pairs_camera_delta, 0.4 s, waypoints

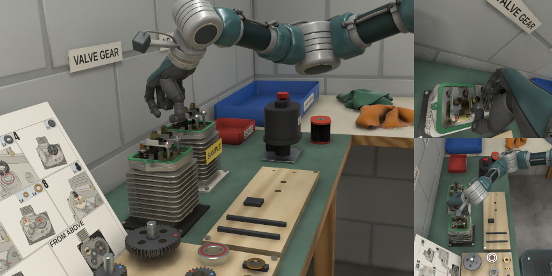R -81 -32 934, 5 95 30, -59 -21 78, 26, tips 16 19 107, 17 76 107, 6 43 74, -10 40 66, -22 39 60. Base. Camera 1240, -5 -96 -28

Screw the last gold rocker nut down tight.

position x=+49 y=-42 z=-11 rotation rx=+4.1 ry=-22.4 rz=-9.2 grip=-1 thumb thumb_x=+0 thumb_y=-1 thumb_z=+0 index index_x=+0 index_y=+1 index_z=+0 middle middle_x=-1 middle_y=+0 middle_z=+0 ring ring_x=+0 ring_y=+0 ring_z=+0 little little_x=+0 little_y=+0 little_z=+0 | base forward=+0 left=+0 turn_left=+0.0
